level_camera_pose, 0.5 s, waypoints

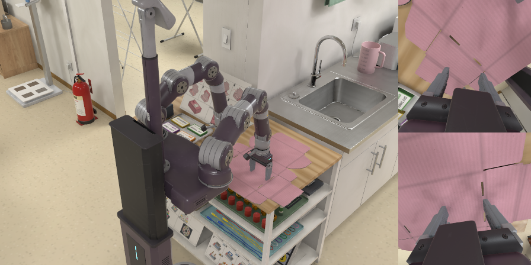R 275 1366 1650, 1 100 -1, 68 -1 -73, 85. L 97 1334 1788, 1 100 1, -25 1 -97, 71. Base. Camera 1393, -1 57 82, 100 1 0
R569842663501600499568499427085 L524834697501600501475501403071 B500500500

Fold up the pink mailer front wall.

R568846663500600500568500427085 L522834680501600500435500424087
